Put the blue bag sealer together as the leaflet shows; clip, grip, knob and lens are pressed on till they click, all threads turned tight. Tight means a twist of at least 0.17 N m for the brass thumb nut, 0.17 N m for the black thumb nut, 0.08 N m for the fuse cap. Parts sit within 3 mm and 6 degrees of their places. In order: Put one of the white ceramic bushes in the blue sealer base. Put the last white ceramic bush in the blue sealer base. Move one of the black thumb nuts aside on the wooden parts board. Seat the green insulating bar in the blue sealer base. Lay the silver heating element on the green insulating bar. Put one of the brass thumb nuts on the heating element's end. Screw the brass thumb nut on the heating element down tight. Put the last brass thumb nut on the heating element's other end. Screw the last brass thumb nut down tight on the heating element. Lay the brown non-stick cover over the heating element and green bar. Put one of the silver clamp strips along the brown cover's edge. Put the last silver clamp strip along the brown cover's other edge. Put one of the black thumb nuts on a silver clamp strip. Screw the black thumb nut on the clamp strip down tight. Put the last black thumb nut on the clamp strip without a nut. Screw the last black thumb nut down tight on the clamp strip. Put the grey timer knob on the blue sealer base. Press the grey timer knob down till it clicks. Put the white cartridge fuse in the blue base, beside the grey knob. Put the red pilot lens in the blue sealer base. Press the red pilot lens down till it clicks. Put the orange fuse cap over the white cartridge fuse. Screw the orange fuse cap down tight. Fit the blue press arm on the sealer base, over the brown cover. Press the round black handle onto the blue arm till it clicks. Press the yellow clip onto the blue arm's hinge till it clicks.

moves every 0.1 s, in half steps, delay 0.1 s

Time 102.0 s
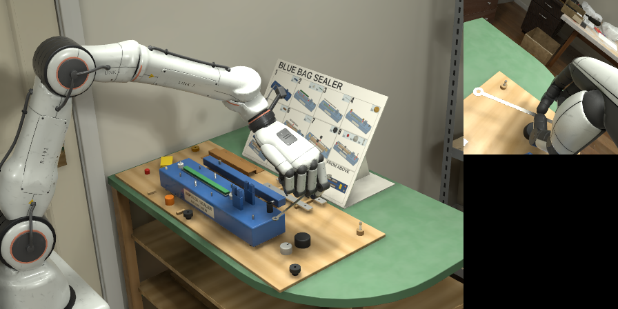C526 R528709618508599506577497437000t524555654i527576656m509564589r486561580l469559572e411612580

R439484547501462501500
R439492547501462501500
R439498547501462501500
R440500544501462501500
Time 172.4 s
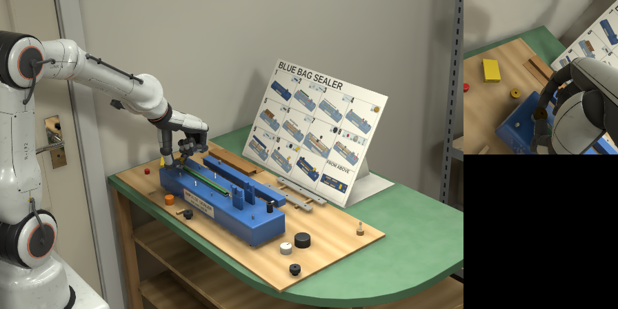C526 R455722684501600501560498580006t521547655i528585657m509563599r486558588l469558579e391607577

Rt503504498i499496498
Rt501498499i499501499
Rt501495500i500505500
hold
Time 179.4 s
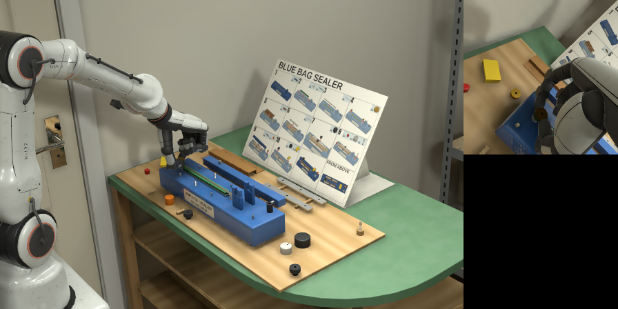C526 R455722684502600501560498580003t515549654i534583657m509564598r486558589l469558580e391607577

Rt510505497i494495497
Rt509505498
Rt506499500i498500500
Rt503497500i499503500
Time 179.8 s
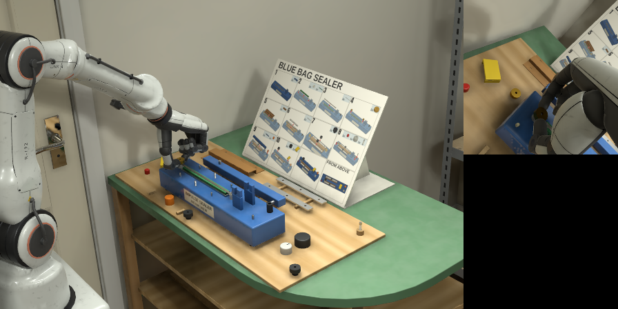C526 R455722684501600501560498580007t523546654i526585657m509564598r486558589l469558580e392607577

Rt502495500i499505500
Rt499496500i501504500
Rt493499500i507501500
Rt487503500i512497500
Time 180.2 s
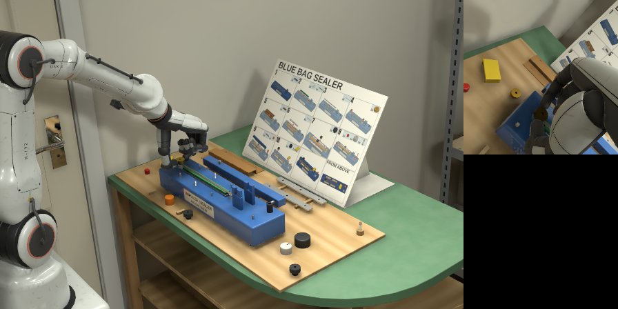C526 R455722684502600501560498580015t525541654i526590657m509564598r486558589l469558580e391607577

Rt485506500i513494500
Rt490506500i509494500
Rt497507499i502494499
Rt504508499i497493498
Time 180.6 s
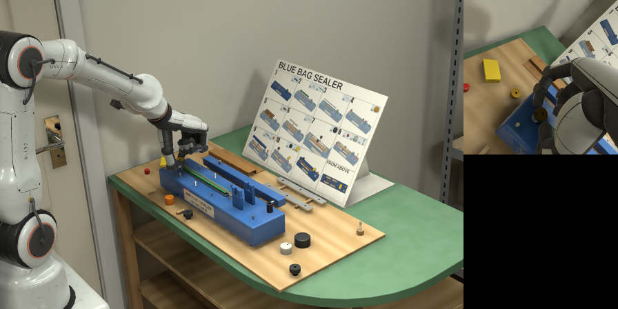C526 R455722684502600501560498580007t510546654i540585657m509564598r486558589l469558580e391607577

Rt506508498i495492497
Rt506505499
Rt506504499i496496498
Rt507503499i495496498
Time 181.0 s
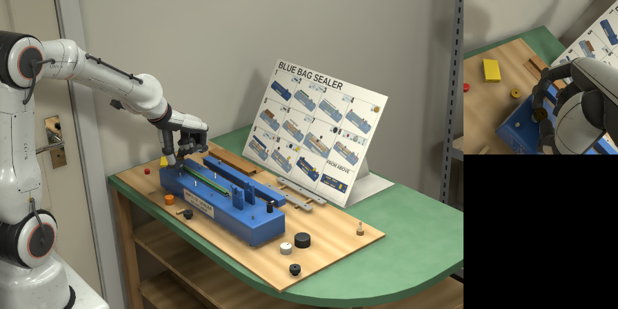C526 R455722684502600501560498580000t511551654i538581656m509564598r486558589l469558580e391607577

Rt508502498i494497497
Rt510502498i494497497
Rt511503497i494496497
Rt510504498i494495498
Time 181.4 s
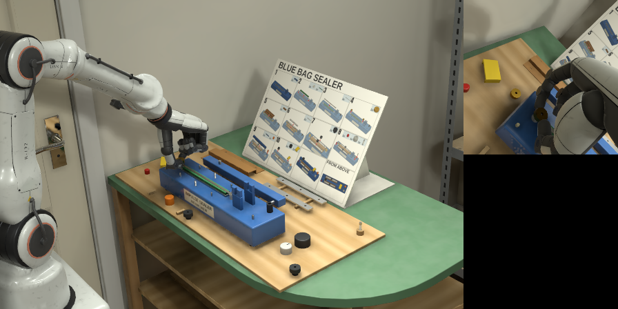C526 R455722684502600501560498580004t515549654i533584657m509564598r486558589l469558580e391607577

Rt509505498
Rt508506498i497495498
Rt505498500i498502500
Rt505496500i499505500
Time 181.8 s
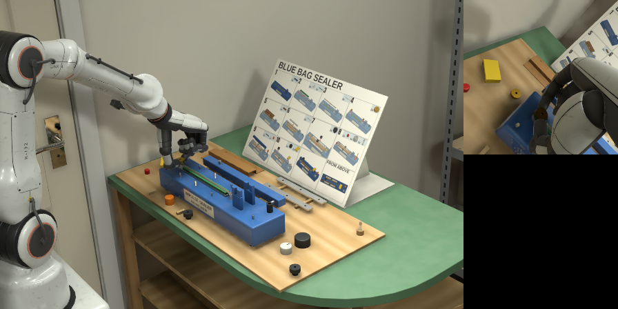C526 R455722684502600501560498580007t522546654i526585657m509564598r486558589l469558580e392607577

Rt502496499i499505499
Rt496497499i504502499
Rt489501500i510499500
Rt485504500i514495500
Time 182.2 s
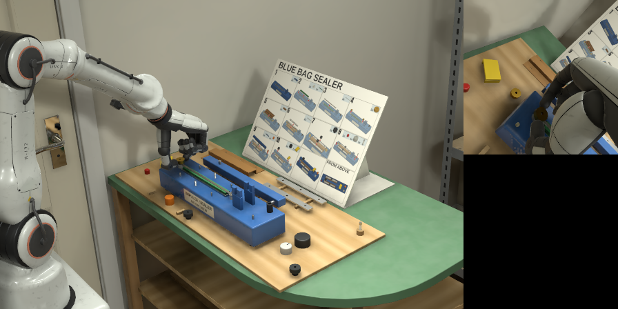C526 R455722684502600501560498580014t523541654i527590657m509564598r486558589l469558580e391607577

Rt487506500i511494500
Rt495507500i505494499
Rt502508499i498493498
Rt506509499i495492498
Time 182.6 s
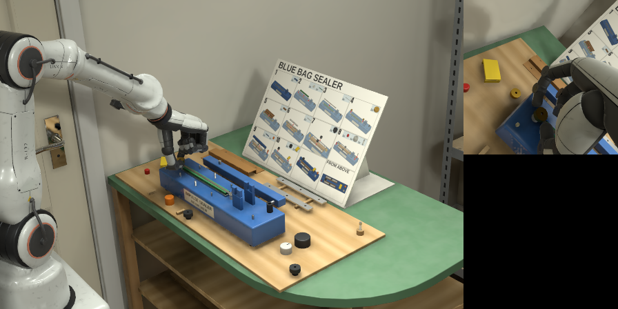C526 R455722684502600501560498580004t509548654i540583656m509564598r486558589l469558580e391607577

Rt506506499
Rt506504499
Rt507504498i496495497
Rt508503498i494496497
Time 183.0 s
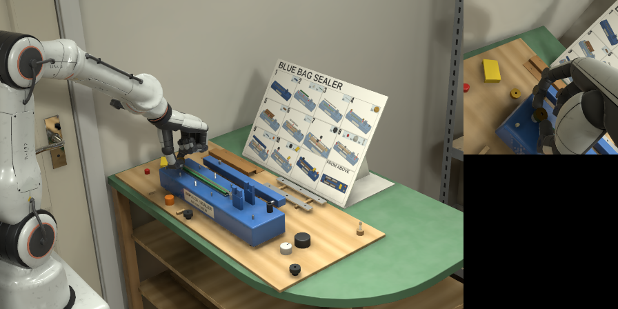C526 R455722684502600501560498580001t512550654i538582657m509564598r486558589l469558580e391607577

Rt509503498i493496497
Rt511503498i494496497
Rt511504497i494496497
Rt510505497i495495497
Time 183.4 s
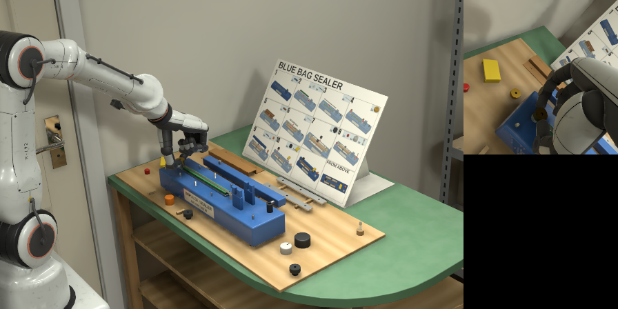C526 R455722684501600501560498580006t519547654i530585657m509564598r486558589l469558580e392607577

Rt509506497
Rt506506498
Rt504502499i499498499
Rt503497500i499503500
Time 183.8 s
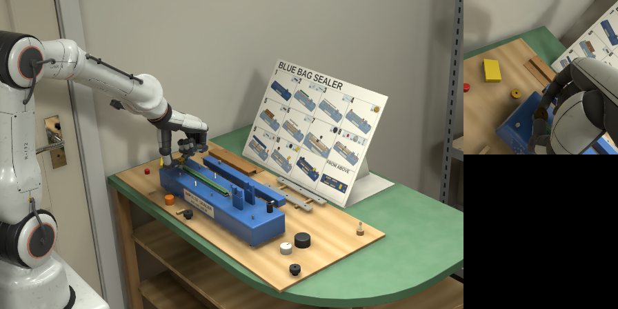C526 R455722684502600501560498580008t523546654i526585657m509564598r486558589l469558580e392607577

Rt503495500i499505500
hold
Rt500498500
Rt499499500i501501500
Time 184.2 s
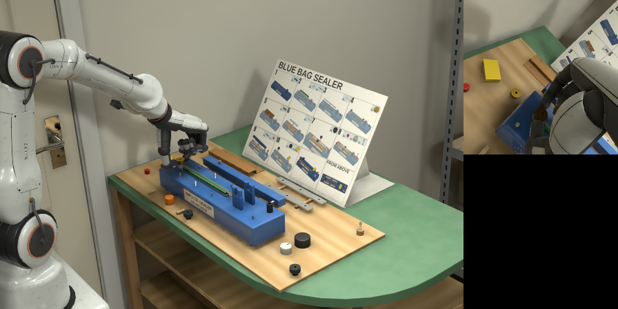C526 R455722684502600501560498580015t525541654i525591657m509564598r486558589l469558580e391607577

hold
Ri499500500m500500501
Rt500501501i499501500m500499506r500500503l500499502
Rm500499507l501498504
Rt500501500m500500503r500500503l501498504
R500500497m500500502r500499502
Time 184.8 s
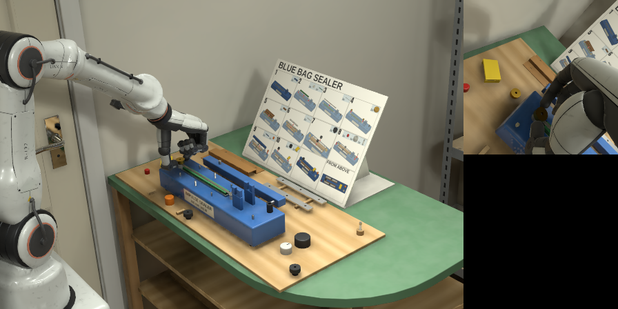C526 R455722684502600501560498580015t525541655i524592657m509562603r486558591l469557582e391607577

Rr500499502
R499500499499500501500
R499500499
hold
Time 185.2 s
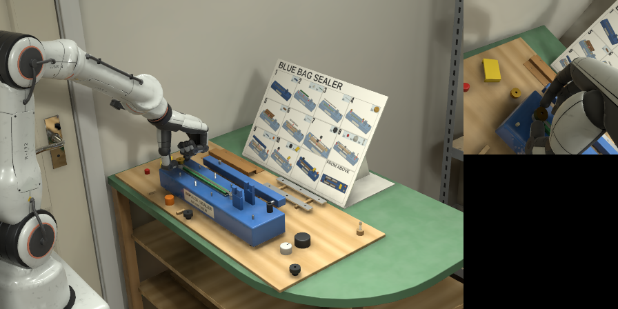C526 R455722684501600501560499580014t525542655i524592657m509562605r486557593l470555584e392607577

hold
Rt499501500i500498500
Rt500505500i501494500
hold
Rt500504500i501494500
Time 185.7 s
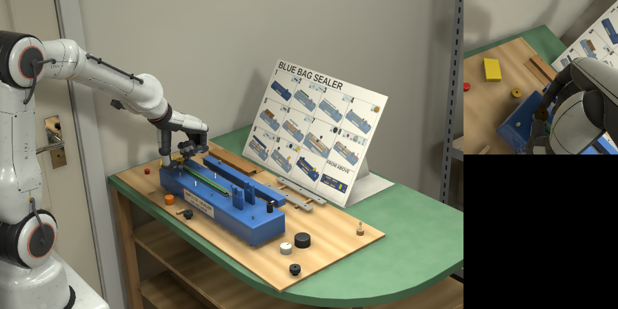C526 R455722684501600501560499580010t525544655i525588657m509562605r486557593l470555584e392607577

Rt500500499i500498498
Rt500506497i501492496m500500497r500500497l500500498
Rt501512494i502487493m500499495r500500496l501500496
Rt502515493i503485492r500500496l501501496
Rt502516494i503484493m500500495r500500496l501501496
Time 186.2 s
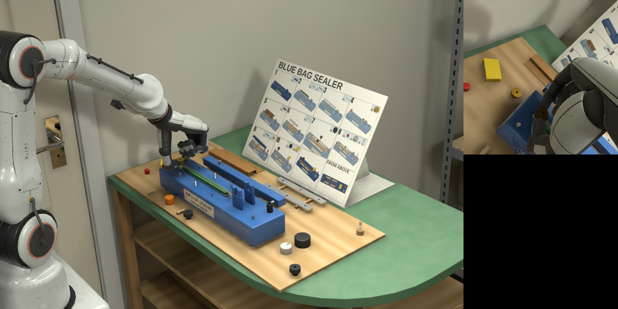C526 R455722684501600500560499580007t524546654i525586656m509562601r486557590l470556582e392607577

Rm500500496r500500496l501501496
Rm500500496r500501496
Rm500500496r500501496l500501497
Rm500500496r500501496l500501497
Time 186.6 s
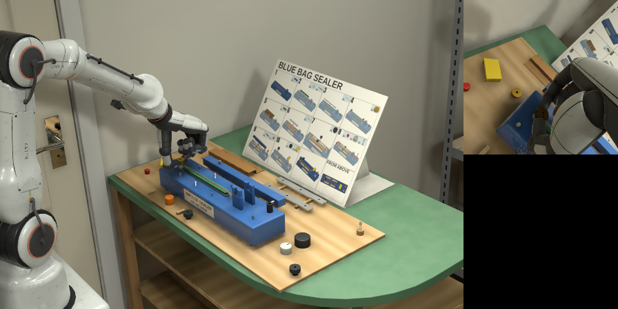C526 R455722684501600501560499580006t524546654i525585657m509562595r486558585l470557577e392607577

Rm500500496r499501496l500501497
R500498497500508500500m500501496l500501497
R500498497500516500500r499502498l500501498
R500498497500520500500
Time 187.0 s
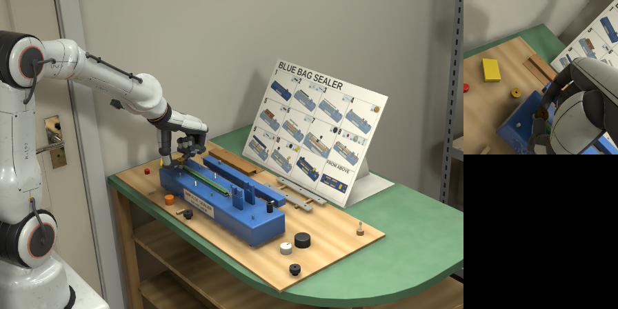C526 R454722684501600501563499578006t523546654i525585657m509563590r486558581l469558573e392607577

R502498496501522499500t504515493m500501499r500502499l500501499
R502498496501522499500
R500496497500520500500
R500496497500522500500
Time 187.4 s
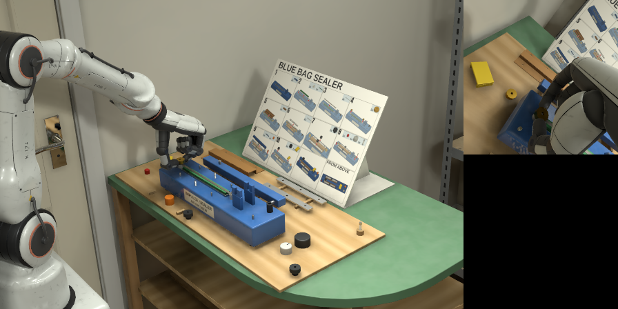C526 R454722684501600501574498567007t523546654i526585657m509564589r486560580l469560572e391607578

R500496497500522500500
R500496497500522500500
R499496499500520500500t504514494i502487493r499501499
R497496500499520499500t504516493i502486492
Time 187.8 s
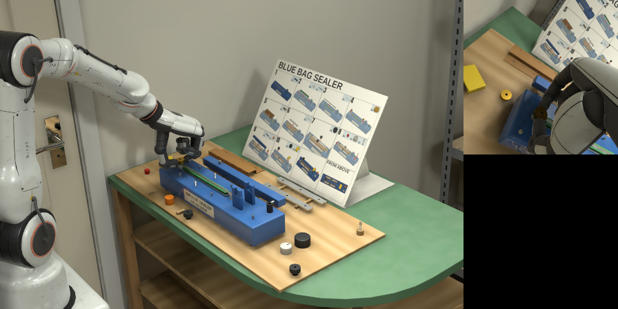C526 R455722684501600501584499555007t523546654i525584656m509564589r486561580l469560572e391607579

R497496500499520499500
R497496500500520500500t505516493i503486493
R497496500500520500500
R497496500500520500500
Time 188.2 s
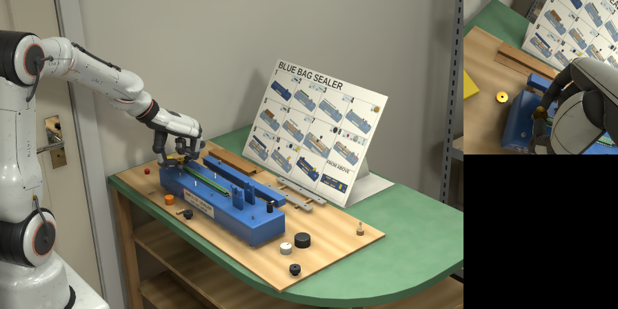C526 R454722683501600501591498541007t522546654i526584656m509564589r485561579l468560572e391608581

R497496500500520500500
R497498500499522501500
R497498500499522501500
R497498500500520500500
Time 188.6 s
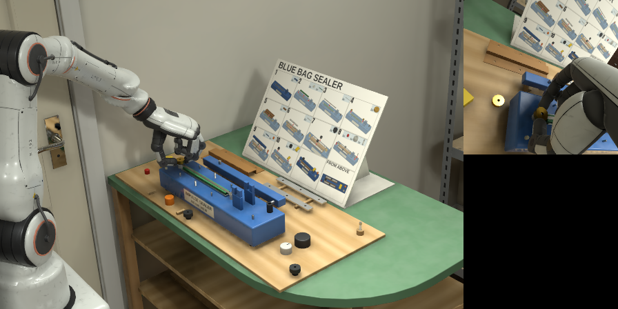C526 R454722684501600500596499527006t523546654i526584656m509564589r485561579l468560572e391608584

R499496499500520500500
R499498499500520500500
R499498499499520501500
R497496497499522501500
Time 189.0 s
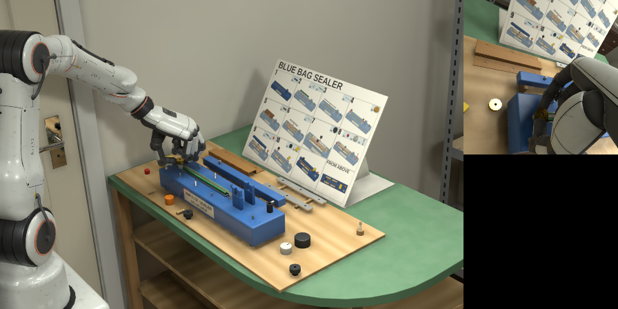C526 R454722684502600500599498510006t522546654i526584656m509564589r485561579l468560572e392610589

R496498498500522500500t507516493
R497498500500522500500
R497498497499522501500
R497498497499520501500
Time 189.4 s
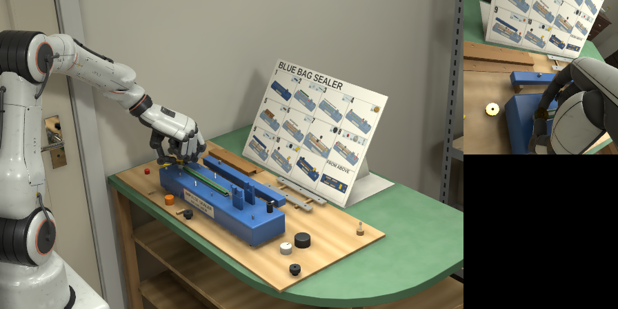C526 R454722684502600500600498496006t522547654i526584656m509564589r485561579l468560572e392611592

R497498497500520500500
R497498497500522500500
R497498497499522501500
R497498497499516501500t508516493
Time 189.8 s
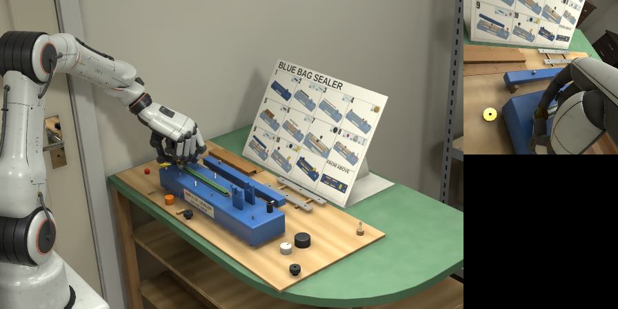C526 R454722684501600500598499479006t522547654i526584656m509564589r485561579l468560572e393613597

R497498497500510500500
R497498497500508500500
R497498497500508500500
R497498497500508500500
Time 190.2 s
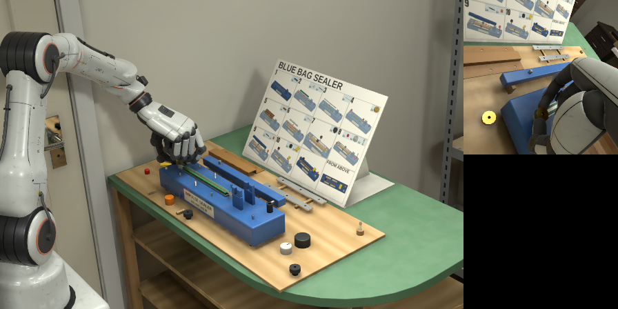C526 R454722684502600499597498474006t523547654i526585656m509564589r485561579l468560572e393613598

R497498497499508501500
R497498497500508503500
R500498497501498499500
hold
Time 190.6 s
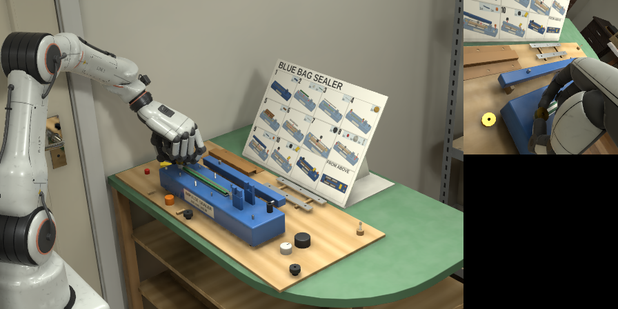C526 R454722684502600500596498472006t523546654i527585656m509564589r485561579l468560572e393614599

Rt508516493i501486493
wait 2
Rt504508497i501493497
Rt500501500i501500500
Rt500499500i500501500
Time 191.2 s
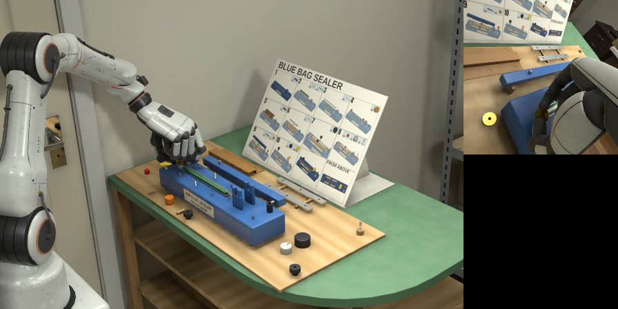C526 R454722684502600500596498473008t522546654i525585657m509564589r485561579l468560572e393613599

Rt500498500i500501500
Rt501498500i500501500
Rt501498500i500502500
Rt501495500i499506499m500499506r500498505l501498504
Rt501496500i499506499m500499508l500498504
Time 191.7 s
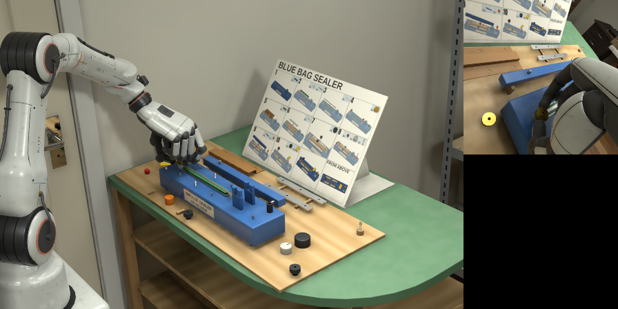C526 R454722684502600500596498472012t523543654i525588657m509564589r485561579l469560572e393614599

Rt501499501i499503500m500500508r500497509l501497508
Rm499500508r500499506l501499505
Rm499499507r500500505l500501504
Rm500499506r500500503l501500502
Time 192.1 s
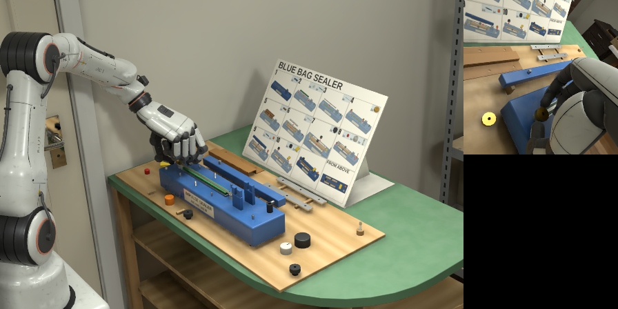C526 R454722684502600500596498472016t524540655i524593656m509563599r485558588l469556580e393614599

Rm500500503r500500503l501500502
Rm500500502r500500503
Rr500499502l500499502
R500492497t500498500i500501500r500499502
R500480497l501499501
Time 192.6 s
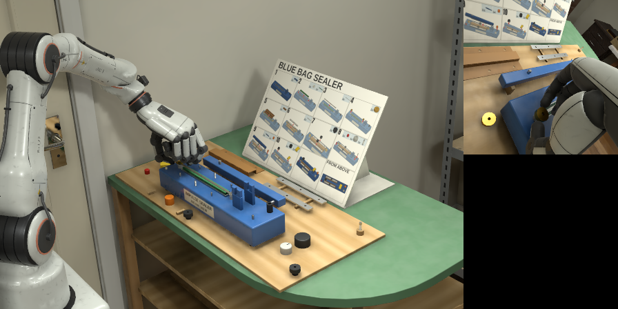C526 R454722684502600500596498472015t524541655i524593657m509561605r486558593l469557583e393614599

R496474493499506501500l501500501
R488478487499514501500l501500501
R475486480499524501500
R464494471497538503500
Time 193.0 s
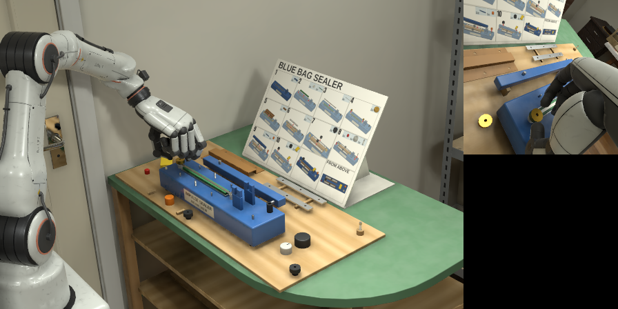C526 R452718682502600499594498465017t524539655i524594657m509562605r486557594l470556585e393613598

R456498468496552501500
R454500469494562503500
R458500474494566506500
R465500478496568507500
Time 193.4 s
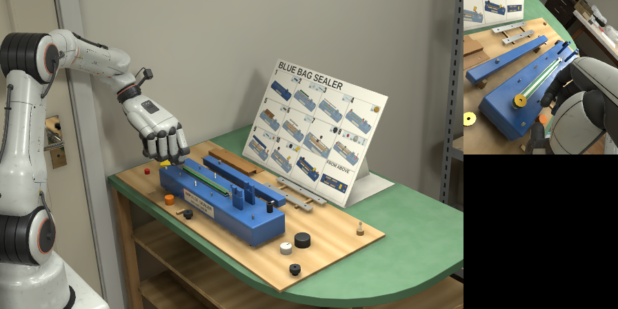C526 R443717676500600497572498431018t524539655i524594657m509562605r486557594l470556585e393616605

R473500487496568507500
R480500494496568507500
R487502504497568508500
R494502511497568508500
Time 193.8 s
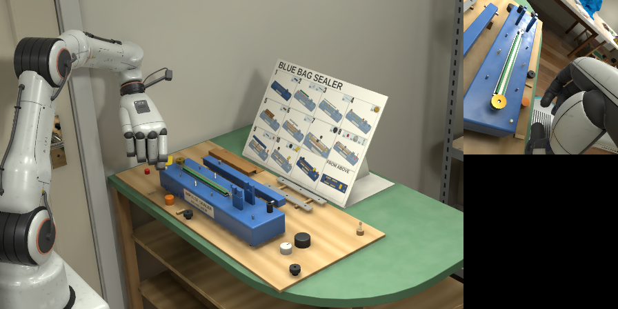C526 R438717674495600496535498406018t524539655i524594657m509562605r486557594l470556585e397621611

R504500518500568508500
R511500526501566507500
R518500536501568507500
R524502543501568507500
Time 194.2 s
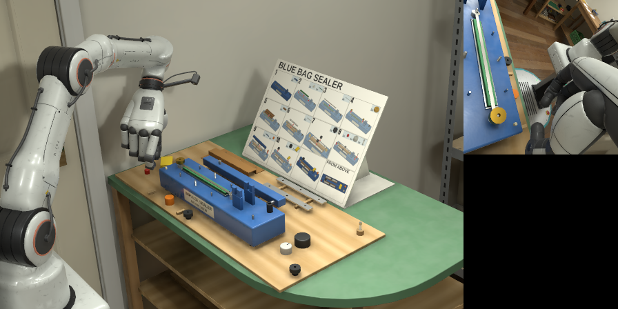C526 R438717679489599499479497402018t524539655i524594657m509562605r486557594l470556585e409632621

R533502552504568507500
R541500560506568506500
R544506563506562503500
R547518563507558502500
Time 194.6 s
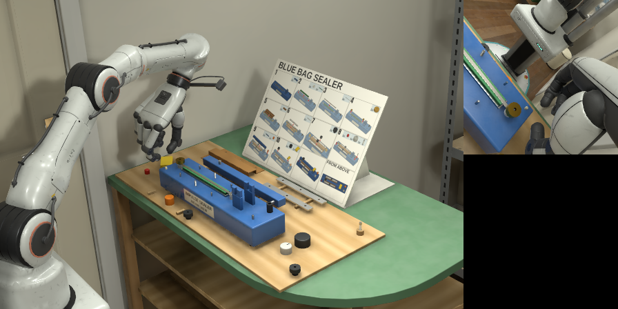C526 R445717692487599506434496425018t524539655i524594657m509562605r486557594l470556585e421647628

R541532555507546502500
R532548539507532502500
R519550523506518500500
R510536510
